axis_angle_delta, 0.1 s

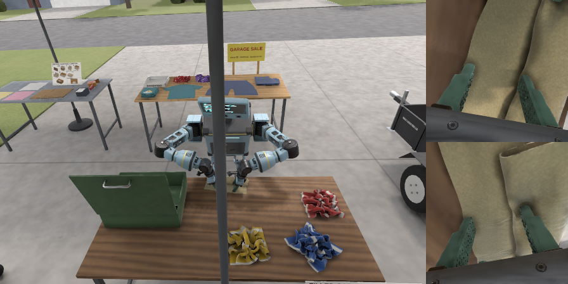R 419 -73 19, -10 35 -93, -100 -1 10, 56. L 435 43 20, -11 -34 -93, -99 1 11, 55. Base. Camera 1729 17 1265, -83 -6 -56, -5 100 -5

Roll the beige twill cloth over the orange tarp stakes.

right position: 0.0 -0.1 -0.1; rotation: -0.29 0.96 0.04 0.9; gripper: 5.6
left position: -0.1 0.1 0.0; rotation: 0.30 0.95 0.02 0.8; gripper: 5.5
